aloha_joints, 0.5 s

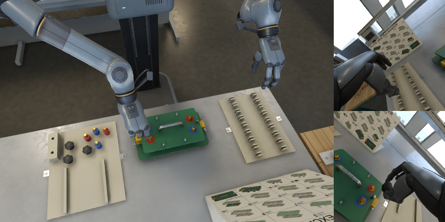R joints 97 61 -110 111 52 -46 85, 624 -108 156, -1 -1 -100, 99 12 -1, 14, tips 15 25 123, 25 65 125, 6 45 64, -14 43 57. L joints 34 109 -47 131 50 -37 67, 557 341 240, 18 0 -98, -98 0 -18, 67, tips 16 -5 124, 27 -88 125, 6 -88 125, -13 -40 67. Torso joints 624. Base. Camera 942 -108 803, -50 14 -86, 24 97 2
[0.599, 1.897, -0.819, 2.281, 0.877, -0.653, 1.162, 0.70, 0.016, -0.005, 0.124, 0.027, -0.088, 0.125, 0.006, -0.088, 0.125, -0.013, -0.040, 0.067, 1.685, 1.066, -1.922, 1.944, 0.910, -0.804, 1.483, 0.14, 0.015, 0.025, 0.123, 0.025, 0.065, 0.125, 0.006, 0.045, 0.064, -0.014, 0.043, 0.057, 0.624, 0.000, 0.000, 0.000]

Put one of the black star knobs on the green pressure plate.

[0.597, 1.896, -0.821, 2.280, 0.873, -0.651, 1.165, 0.70, 0.017, -0.005, 0.124, 0.027, -0.088, 0.125, 0.006, -0.088, 0.125, -0.013, -0.040, 0.067, 1.699, 0.765, -1.871, 1.666, 1.114, -0.626, 1.132, 0.00, 0.020, 0.040, 0.120, 0.024, 0.051, 0.120, 0.006, 0.045, 0.064, -0.013, 0.043, 0.057, 0.625, 0.000, 0.000, 0.000]
